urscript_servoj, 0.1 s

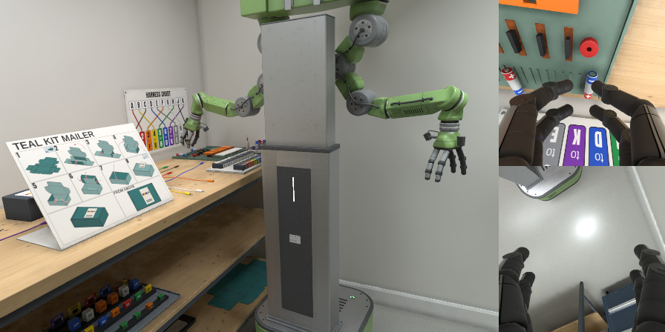R joints 98 -46 68 75 139 121 68, 39 -478 37, 0 0 -100, 89 -46 0, 126, tips 18 -74 147, 18 74 147, -18 74 147, -18 -74 147. L joints 86 7 36 59 25 -93 -48, 108 770 80, -2 42 -91, -99 -16 -6, 21, tips 18 19 147, 18 -19 146, -18 -19 146, -18 19 147. Torso joints 817. Base. Camera -1335 -569 370, 82 54 -22, 54 -84 -5
servoj([1.7141, -0.7950, 1.1881, 1.3105, 2.4179, 2.1096, 1.1872]) # right
rq_move(0) # right
set_thumb([0.018, -0.074, 0.147]) # right
set_index([0.018, 0.074, 0.147]) # right
set_middle([-0.018, 0.074, 0.147]) # right
set_ring([-0.018, -0.074, 0.147]) # right
servoj([1.5029, 0.1205, 0.6310, 1.0380, 0.4400, -1.6225, -0.8423]) # left
rq_move(212) # left
set_thumb([0.018, 0.019, 0.147]) # left
set_index([0.018, -0.019, 0.146]) # left
set_middle([-0.018, -0.019, 0.146]) # left
set_ring([-0.018, 0.019, 0.147]) # left
set_torso([0.817])
set_base([0.000, 0.000, 0.0000])

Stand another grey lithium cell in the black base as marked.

servoj([1.5168, 0.1384, 0.5654, 1.0472, 0.3417, -1.4512, -0.9801]) # left
rq_move(213) # left
set_thumb([0.018, 0.019, 0.146]) # left
set_base([0.000, 0.000, -0.0002])
